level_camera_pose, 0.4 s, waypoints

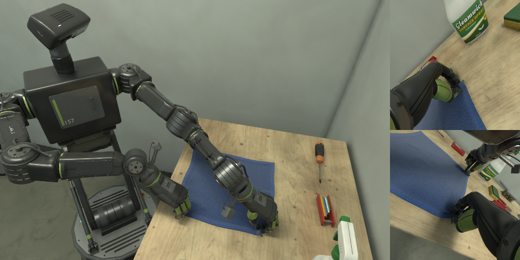R -63 740 509, 3 100 0, 95 -3 -30, 3, tips 16 42 120, 20 59 124, 4 62 124, -12 60 122, -28 62 109. L 193 741 435, 6 100 0, -95 5 29, 2, tips 16 -41 121, 23 -58 124, 6 -58 123, -9 -40 59, -21 -40 54. Camera 1655, -1 63 77, 100 1 0
R484685377503600500595497470003t500500500i500500500m500500500r500500500l500500500 L548685359506600500405505529002t500500500i500500500m500500500r500500500l500500500

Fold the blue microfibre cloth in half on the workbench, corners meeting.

R484686377503600500595498470000t501508499i500492498m500495500r500497500l501496500 L548686359506600501405505529000t501490497i499506499m500505499r500499498l500499498
